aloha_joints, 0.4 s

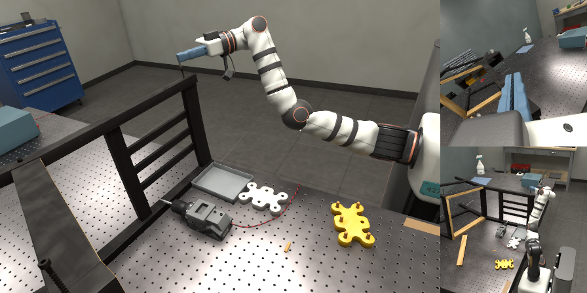R joints 123 61 58 14 -89 -23, 250 -705 386, 79 -60 -9, -61 -78 -14, 3. Torso joints 509. Camera 876 -182 627, -68 -47 -56, -51 86 -10
[2.143, 1.061, 1.006, 0.248, -1.553, -0.406, 0.03, 0.509]

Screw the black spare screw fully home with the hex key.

[2.503, 1.067, 0.699, 0.346, -1.551, -0.666, 0.00, 0.509]
